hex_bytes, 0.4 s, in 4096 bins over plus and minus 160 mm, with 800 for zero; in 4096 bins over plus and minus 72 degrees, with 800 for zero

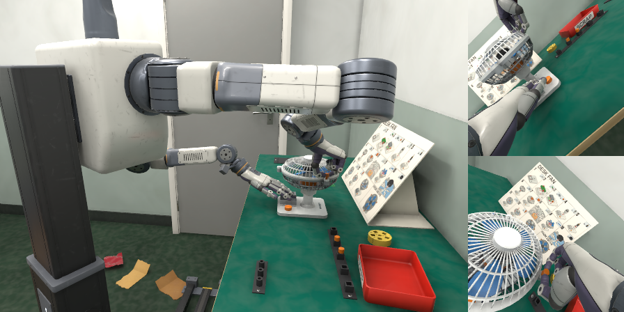R 279 338 888, 7 100 3, 95 -7 29, 2, tips 18 34 106, 19 57 108, 7 45 63, -10 43 56, -22 41 51. L 101 484 1018, 18 98 -4, -94 18 30, 31, tips 56 -104 74, 27 -144 97, 4 -155 100, -18 -145 97, -40 -122 85. Base. Camera 1356, 0 29 96, 100 1 0

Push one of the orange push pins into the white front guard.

8078037C9800800800EA17F17208597E38DE865800800800800800800800800800800800800800800800D5C800800800800800800800800800800800800800800800800800800
